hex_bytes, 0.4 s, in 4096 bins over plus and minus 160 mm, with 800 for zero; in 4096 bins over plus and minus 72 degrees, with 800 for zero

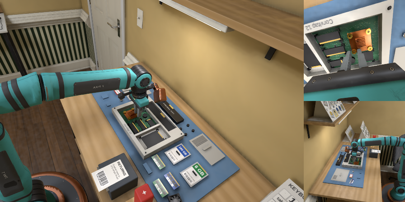R -13 689 664, 0 100 0, -55 0 84, 19. Base. Camera 743, 6 67 74, 100 -8 0

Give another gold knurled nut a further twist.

7FA7F782980080281CE81800800800
